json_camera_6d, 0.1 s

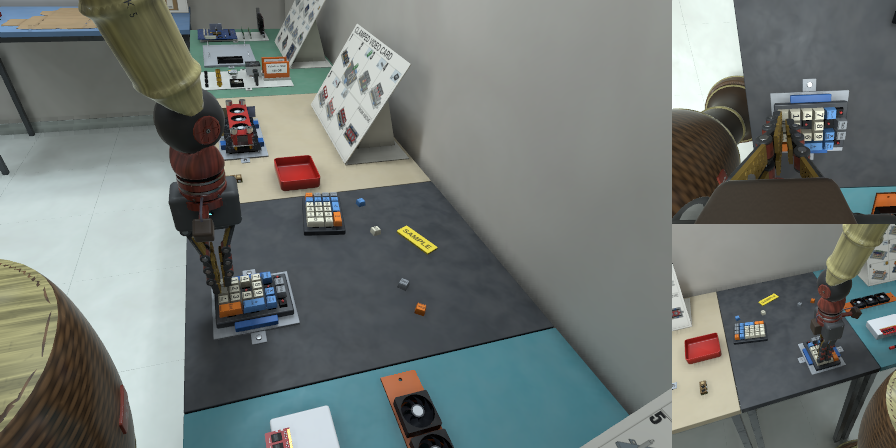R -192 88 662, -4 78 62, 96 -14 24, 4. Camera 552, 5 -78 -62
{"arm": {"position": [-0.192, 0.088, 0.662], "rotation": [-0.271, -0.612, 0.743, 0.962, -0.136, 0.238], "gripper": 0.004}}

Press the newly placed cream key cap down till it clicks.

{"arm": {"position": [-0.192, 0.091, 0.665], "rotation": [-0.271, -0.611, 0.744, 0.962, -0.135, 0.239], "gripper": 0.007}}
